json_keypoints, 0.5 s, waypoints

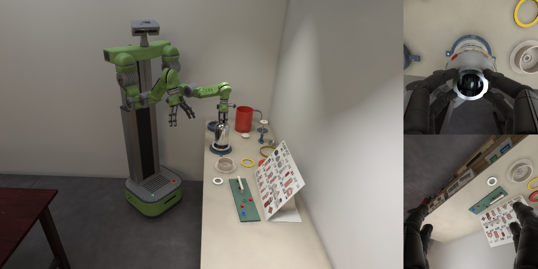R 637 -226 433, 41 -2 -91, 0 100 -2, 126, tips 18 -74 147, 18 74 147, -18 74 147, -18 -74 147. L 577 240 235, 0 1 -100, 71 -70 -1, 36, tips 19 25 146, 18 -27 146, -18 -27 146, -18 26 146. Base. Camera 1579 -1143 1086, -57 66 -49, 75 67 2
{"right": {"points": [587.5, -223.5, 542.5, 636.3, -298.8, 434.4, 636.9, -152.7, 431.6], "thumb": [18.4, -73.8, 146.7], "index": [18.4, 73.7, 146.7], "middle": [-18.4, 73.7, 146.7], "ring": [-18.4, -73.7, 146.7]}, "left": {"points": [577.0, 238.8, 354.9, 596.8, 220.1, 234.7, 556.8, 259.2, 235.0], "thumb": [18.7, 25.0, 146.2], "index": [18.4, -26.9, 145.9], "middle": [-18.4, -27.3, 146.1], "ring": [-18.4, 26.2, 145.7]}, "base": [0.0, 0.0, 0.000]}

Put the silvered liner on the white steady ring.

{"right": {"points": [587.6, -223.6, 542.4, 636.5, -298.9, 434.4, 637.0, -152.9, 431.5]}, "left": {"points": [576.1, 241.0, 331.4, 590.3, 225.6, 211.5, 561.1, 254.1, 211.3], "thumb": [17.3, -2.3, 135.0], "index": [21.4, 12.1, 126.9], "middle": [-15.4, 12.7, 126.2], "ring": [-15.4, -10.8, 128.7]}, "base": [0.1, -0.1, 0.000]}
